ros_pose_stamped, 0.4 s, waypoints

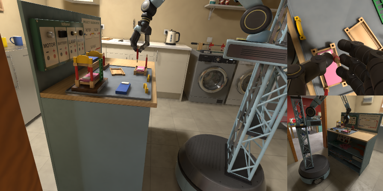R 704 101 1004, 3 38 -93, 100 6 5, 9, tips 0 -16 175, 30 13 178, 0 17 178, -30 13 177. Base. Camera 185 1088 1139, 38 -83 -40, -89 -44 8
pose: {position: {x: 0.7035, y: 0.1010, z: 1.0038}, orientation: {x: -0.668, y: -0.719, z: -0.149, w: 0.120}}
gripper: {position: 0.0092}
thumb: {thumb_x: 0.0000, thumb_y: -0.0157, thumb_z: 0.1751}
index: {index_x: 0.0303, index_y: 0.0130, index_z: 0.1775}
middle: {middle_x: 0.0000, middle_y: 0.0168, middle_z: 0.1784}
ring: {ring_x: -0.0303, ring_y: 0.0134, ring_z: 0.1774}
base: {forward: 0.0000, left: 0.0000, turn_left: 0.000}

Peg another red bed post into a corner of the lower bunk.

pose: {position: {x: 0.6384, y: 0.0996, z: 0.9684}, orientation: {x: -0.631, y: -0.751, z: -0.142, w: 0.131}}
gripper: {position: 0.0000}
thumb: {thumb_x: 0.0000, thumb_y: -0.0133, thumb_z: 0.1743}
index: {index_x: 0.0303, index_y: 0.0133, index_z: 0.1776}
middle: {middle_x: 0.0000, middle_y: 0.0122, middle_z: 0.1770}
ring: {ring_x: -0.0303, ring_y: 0.0136, ring_z: 0.1774}
